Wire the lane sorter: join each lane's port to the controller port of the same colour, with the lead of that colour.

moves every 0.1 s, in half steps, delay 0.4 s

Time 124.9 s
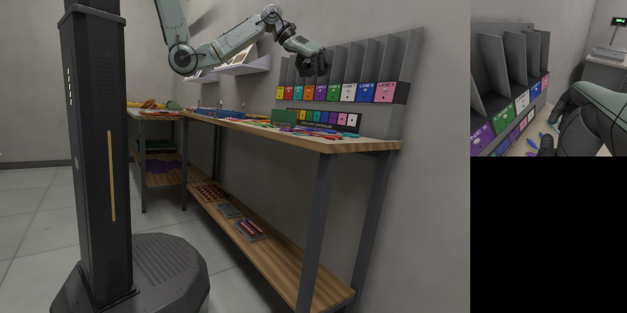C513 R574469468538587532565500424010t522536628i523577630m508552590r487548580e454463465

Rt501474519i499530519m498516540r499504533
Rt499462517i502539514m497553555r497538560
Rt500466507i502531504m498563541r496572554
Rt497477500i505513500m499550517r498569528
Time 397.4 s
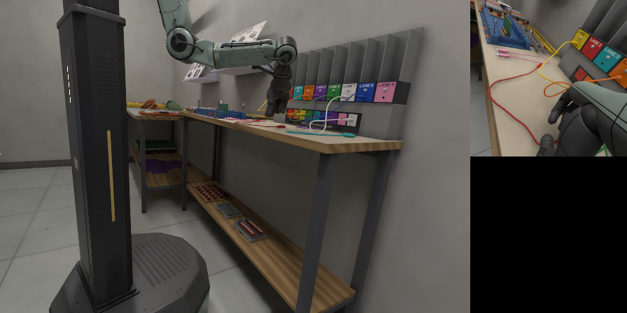C513 R538507477485599507541500591010t522536628i524577630m508552589r486549580e453453458

R501488497502536503500
R503494498504536502500
R502498499504536502500
R502498499504536502500
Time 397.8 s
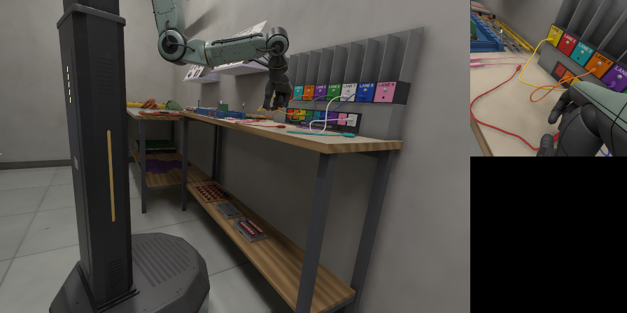C513 R538501477485598513565500576010t522536628i524577630m508552589r486549580e446455459

R502498499504536502500
R502498499504534502500
R503498501504534502500
R503500501506536501500
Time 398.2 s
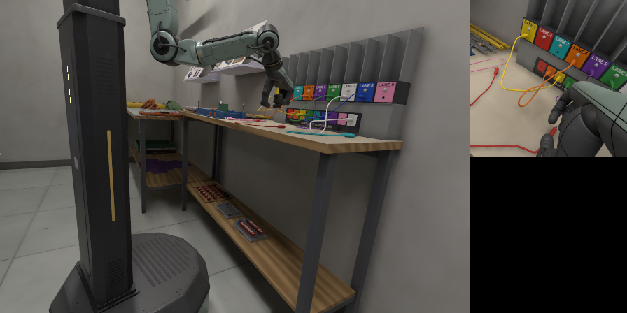C513 R538500477487597520584500555010t522536628i524577630m508552589r486549580e438456461

R503500501504536499500
R502500499506536501500
R503498501506534501500
R503500501504534499500
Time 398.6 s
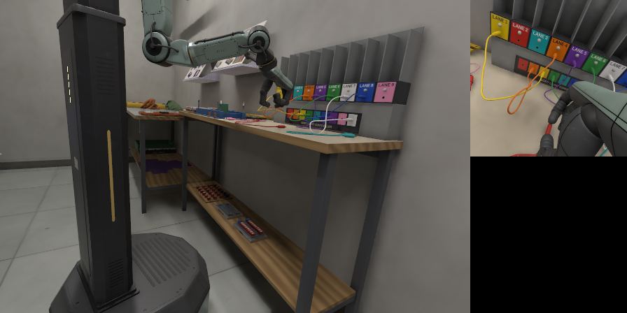C513 R539499477491596526595501530010t522536628i524577630m508552589r486549580e432456462

R503500501506536498500
R501500502506536498500
R501500502504536499500
R501500502504536499500
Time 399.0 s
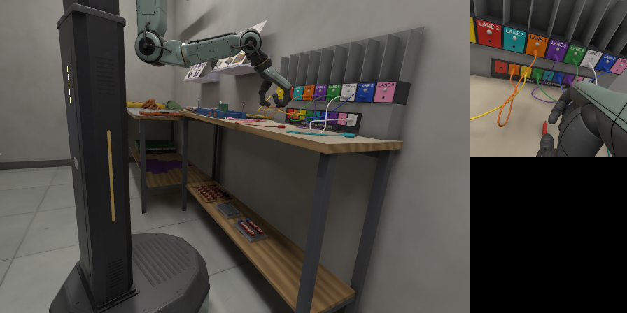C513 R540499477499595532600501502010t522536628i524577630m508552589r486549580e425456463

R501500502506536498500
R501502502505536497500
R501504502505536497500
R501506502505536497500
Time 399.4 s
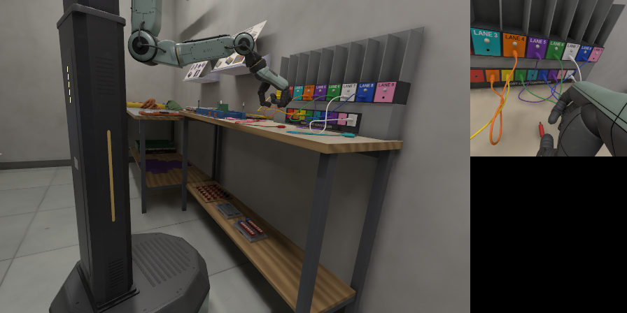C513 R541499477509593534597500474010t522536628i524577630m508552589r486549580e420456463

R501508502503536498500
R499510503503538498500
R499514503505538497500
R501514502504538495500
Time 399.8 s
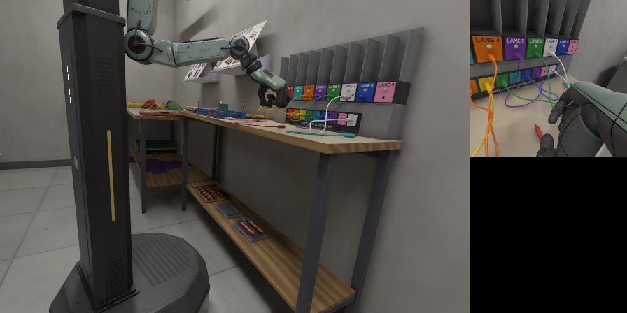C513 R542499478521592534586500449010t522536628i524577630m508552589r486549580e417455461

R501512502502536496500
R502514503503536498500
R502514503505536497500
R501512504502532496500
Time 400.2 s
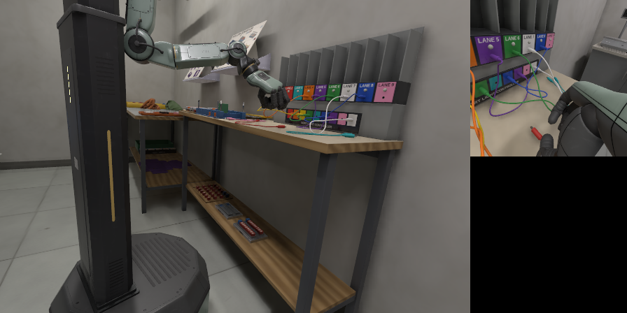C513 R542502478532590529567500426010t522536628i524577630m508552589r486549580e418455459

R499510503502530496500
R501508502502530496500
R501506502501526497500
R502502503501514497500
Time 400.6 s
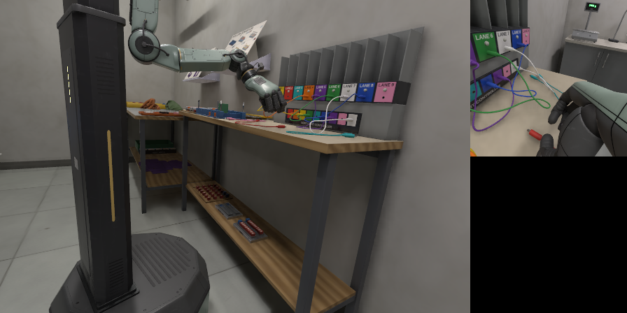C513 R543505478542588521544500410010t522536628i524577630m508552589r486549580e423456460

R501502502500504500500
hold
hold
R509518496500492500500
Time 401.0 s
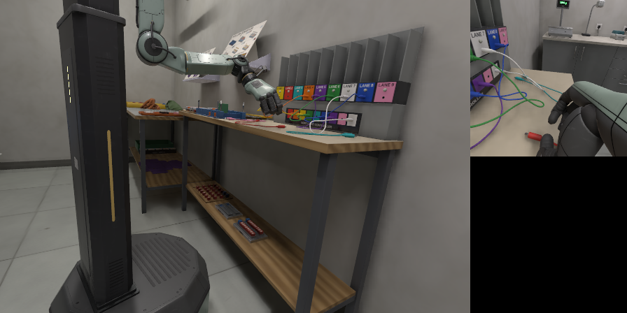C513 R544506478548587512525500403010t522536628i524577630m508552589r486549580e427456462

R520536494500484500500
R518544495500486500500
R512546497500490500500
R506540498500494500500
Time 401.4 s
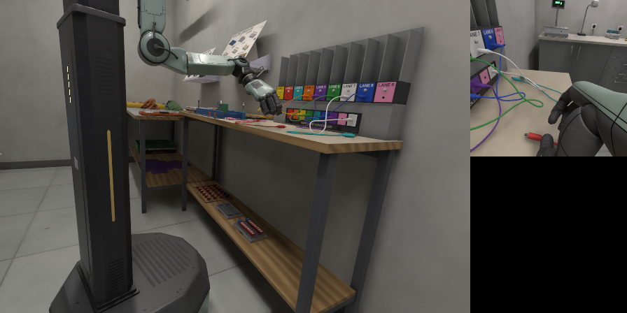C513 R544507478549587513525500403010t522536628i524577630m508552589r486549580e428456462

R501530497
R499516498
hold
Rt499500501
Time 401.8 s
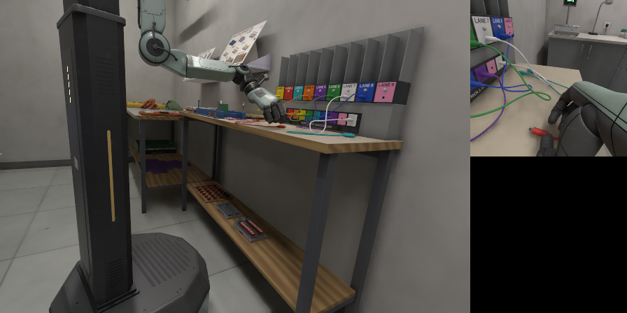C513 R547517477547587517534500406010t522536628i524577630m508552589r486549580e428456462

Ri499500501
Rt499501501i500499501
R498504501t499504501i500496501
R498502501i500495500
